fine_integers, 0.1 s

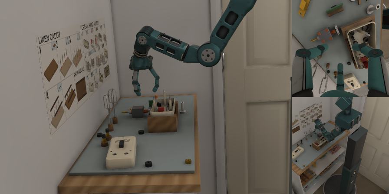R 536 -126 145, -5 3 -100, -63 78 5, 73, tips 0 -45 153, 39 22 153, -39 22 153. Base. Camera 309 1444 527, 13 -96 -25, -99 -12 -8
53610,-12580,14549,10318,-29303,-631,7291,0,-4509,15285,3865,2231,15303,-3858,2227,15269,0,0,0

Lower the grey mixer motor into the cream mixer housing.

56465,-16019,12541,8749,-29740,-672,7363,0,-4517,15283,3878,2277,15307,-3885,2235,15270,3,0,-1
